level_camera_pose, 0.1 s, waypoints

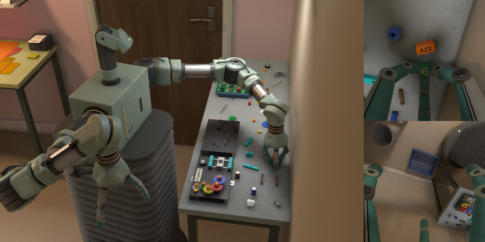R -213 844 804, 0 100 0, 38 0 92, 142, tips 0 -82 147, 71 41 147, -71 41 147. L 324 1144 1275, 6 99 -8, 93 -3 38, 14, tips 0 14 147, 14 -8 146, -13 -8 146. Base. Camera 1164, -3 59 81, 100 4 0
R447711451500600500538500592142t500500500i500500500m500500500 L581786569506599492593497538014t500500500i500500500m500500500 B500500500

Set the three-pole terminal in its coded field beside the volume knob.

L581784569506599492592498539001t500494498i493505497m507504497
